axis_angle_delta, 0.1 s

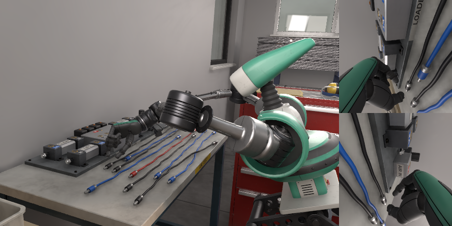R 640 -285 43, 2 -78 -63, 100 3 -1, 10, tips 15 29 124, 16 65 125, 6 43 74, -10 40 66, -21 39 59. L 629 266 44, -2 77 -64, -100 -3 1, 11, tips 15 -29 124, 16 -65 125, 6 -44 74, -10 -40 66, -21 -39 60. Base. Camera 76 1103 413, 38 -90 -21, -92 -40 5

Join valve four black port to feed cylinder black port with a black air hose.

right position: 0.1 0.0 -0.7; rotation: 0.43 -0.88 0.19 0.1; gripper: 1.5; thumb: 0.0 -0.3 0.0; index: -0.1 0.3 0.0; middle: 0.0 0.0 -0.1; ring: 0.0 0.0 0.0; little: 0.1 0.0 0.0
left position: 0.1 0.0 -0.7; rotation: 0.73 -0.68 -0.04 0.7; gripper: 1.5; thumb: 0.0 0.3 0.1; index: 0.0 -0.3 0.0; middle: 0.0 0.0 -0.1; ring: 0.0 0.0 0.0; little: 0.0 0.0 0.0
base: 0.0 0.0 0.0
